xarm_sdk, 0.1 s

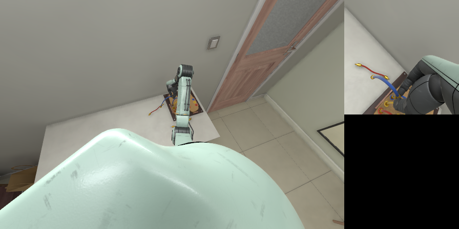R 481 408 1055, -11 -20 -97, 22 95 -22, 0, tips 19 44 148, 21 71 150, 8 54 76, -13 52 68. Base. Head 43 60. Camera 79 45 1721, 37 34 -87, 68 -74 0
arm.set_servo_cartesian([481.3, 407.7, 1054.6, -167.1, -3.2, 166.1])
arm.set_gripper_position(0)
arm.move_thumb(19.4, 43.5, 148.2)
arm.move_index(21.5, 70.6, 149.7)
arm.move_middle(8.4, 53.7, 75.7)
arm.move_ring(-13.4, 52.2, 67.5)
base.move(0.0, 0.0, 0.0)
head.move(42.5, 60.1)

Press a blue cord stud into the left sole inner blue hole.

arm.set_servo_cartesian([505.1, 407.8, 1062.8, -163.1, -4.1, 151.9])
arm.set_gripper_position(3)
arm.move_thumb(21.6, 61.5, 142.2)
arm.move_index(24.7, 53.0, 143.0)
arm.move_middle(8.3, 53.9, 76.2)
arm.move_ring(-13.3, 52.2, 67.5)
